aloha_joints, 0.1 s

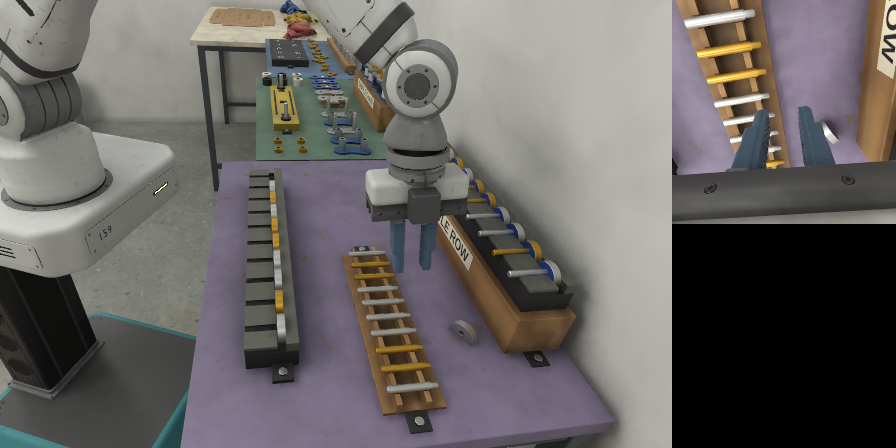R joints 5 36 92 -5 45 68, 667 -65 71, 13 -7 -99, 93 35 10, 24. Torso joints 433. Camera 653 -493 404, -17 81 -57, 97 25 7
[0.086, 0.621, 1.603, -0.079, 0.783, 1.186, 0.22, 0.433]

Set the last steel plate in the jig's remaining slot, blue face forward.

[0.134, 0.733, 1.400, -0.058, 0.853, 1.135, 0.22, 0.433]
